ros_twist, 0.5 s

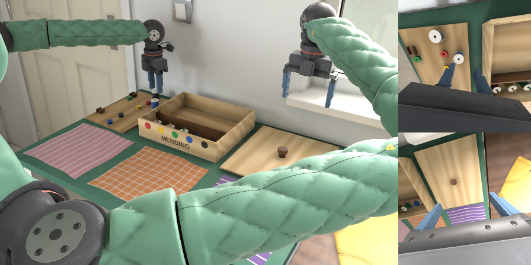R 828 -320 233, 0 0 -100, 0 -100 0, 110. L 894 266 103, 0 0 -100, -35 -94 0, 44. Base. Camera -142 -595 671, 73 47 -50, 54 -84 0

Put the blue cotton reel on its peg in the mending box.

right_twist: {linear: {x: 0.000, y: 0.000, z: 0.000}, angular: {x: 0.00, y: 0.00, z: 0.00}}
right_gripper: {position: 0.110}
left_twist: {linear: {x: 0.013, y: 0.022, z: -0.097}, angular: {x: 0.00, y: 0.00, z: 0.00}}
left_gripper: {position: 0.044}
cmd_vel: {linear: {x: 0.000, y: 0.000}, angular: {z: 0.000}}
